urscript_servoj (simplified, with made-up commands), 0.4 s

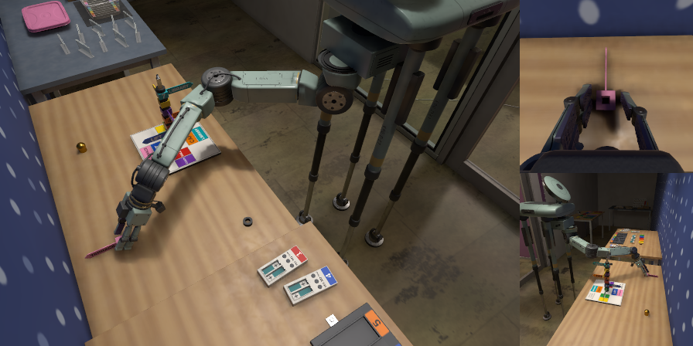R joints 43 88 -97 82 62 -58 51, 951 -27 33, 57 -2 -82, -3 -100 0, 48. Torso joints 601. Base. Camera 881 638 944, -34 -56 -76, -86 52 0
servoj([0.7545, 1.5322, -1.6961, 1.4386, 1.0803, -1.0106, 0.8848])
rq_move(153)
set_torso([0.601])
set_base([0.000, 0.000, 0.0000])

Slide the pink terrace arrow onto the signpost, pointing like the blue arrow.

servoj([0.7559, 1.5234, -1.6943, 1.4365, 1.0780, -1.0061, 0.8726])
rq_move(206)
